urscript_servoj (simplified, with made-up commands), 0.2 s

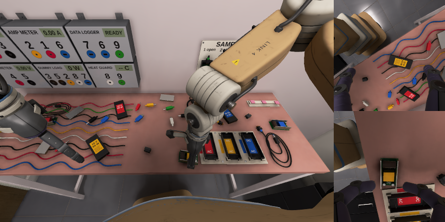R joints 110 8 -118 128 -59 1 -135, 260 -131 54, 0 -1 -100, 94 -34 0, 46, tips 0 -32 130, 0 31 130. L joints 135 35 -111 133 -70 30 56, 287 233 208, 0 0 -100, 64 76 0, 126, tips 0 75 146, 0 -74 147. Torso joints 603. Base. Head -10 51. Camera 91 -13 530, 62 -11 -78, -18 -98 0
right: servoj([1.9174, 0.1368, -2.0651, 2.2339, -1.0258, 0.0107, -2.3530])
right: rq_move(162)
right: set_thumb([0.000, -0.032, 0.130])
right: set_index([0.000, 0.031, 0.130])
left: servoj([2.3607, 0.6190, -1.9403, 2.3174, -1.2136, 0.5286, 0.9773])
left: rq_move(0)
left: set_thumb([0.000, 0.075, 0.146])
left: set_index([0.000, -0.074, 0.147])
set_torso([0.603])
set_base([0.000, 0.000, 0.0000])
set_head([-0.1819, 0.8879])

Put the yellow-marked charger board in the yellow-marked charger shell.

right: servoj([1.9173, 0.1414, -2.0668, 2.2380, -1.0258, 0.0081, -2.3542])
